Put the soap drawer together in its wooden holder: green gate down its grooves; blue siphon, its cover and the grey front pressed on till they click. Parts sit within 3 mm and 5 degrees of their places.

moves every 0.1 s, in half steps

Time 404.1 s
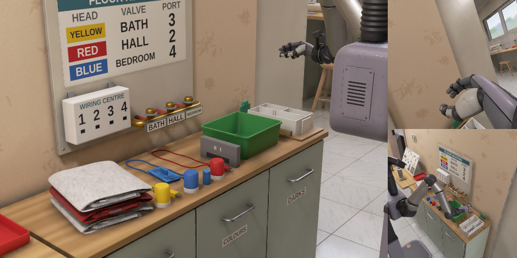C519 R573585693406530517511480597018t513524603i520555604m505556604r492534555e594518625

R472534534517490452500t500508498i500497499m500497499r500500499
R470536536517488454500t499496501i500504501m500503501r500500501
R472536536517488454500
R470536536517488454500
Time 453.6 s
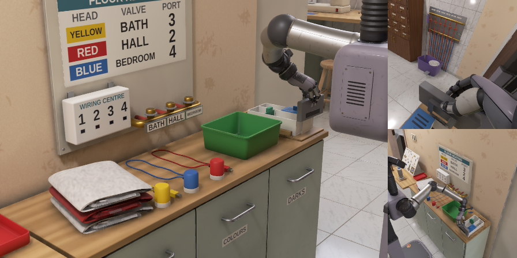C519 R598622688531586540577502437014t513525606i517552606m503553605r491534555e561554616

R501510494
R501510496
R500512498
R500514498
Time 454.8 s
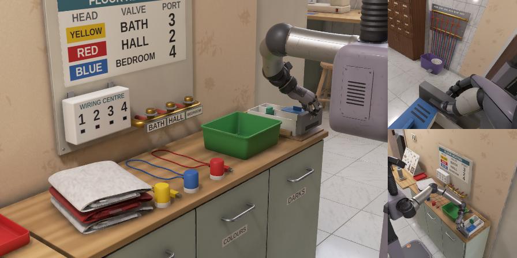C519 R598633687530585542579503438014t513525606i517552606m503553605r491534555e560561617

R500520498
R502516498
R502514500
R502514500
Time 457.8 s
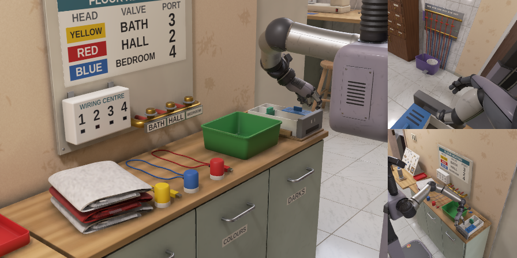C519 R596625684533586540575503433048t512510604i519571605m505571605r491534555e559555613

R478420456500524500500e507440479
R483442467500520500500e510452487
R489466478
hold
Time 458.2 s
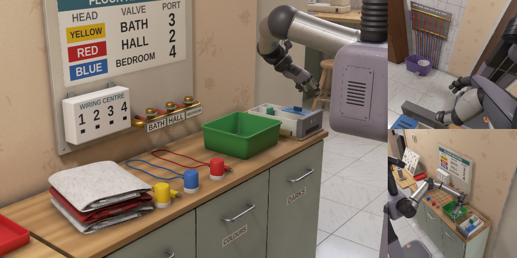C519 R593613677537585536565503424051t512508604i520571605m505571605r491534555e561547610

hold
R500496498500502500500
hold
hold
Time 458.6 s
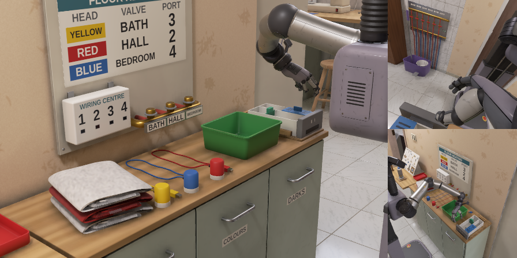C519 R592612677538585535564503423051t512508604i520571605m505571605r491534555e561547610

hold
hold
hold
hold
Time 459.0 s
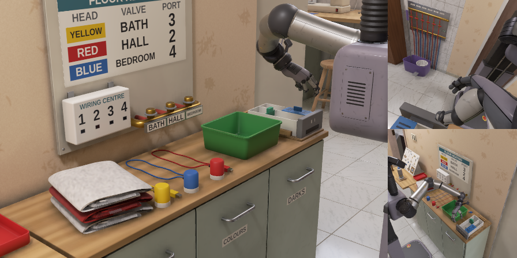C519 R592612677538585535564503423051t512508604i520571605m505571605r491534555e561547610

hold
hold
hold
hold
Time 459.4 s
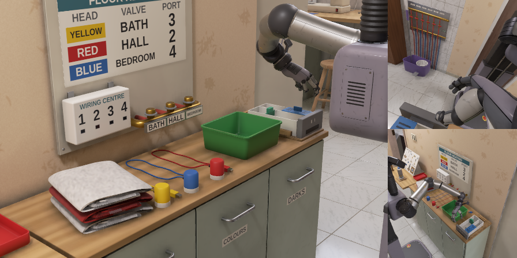C519 R592612677538585535564503423051t512508604i520571605m505571605r491534555e561547610

done
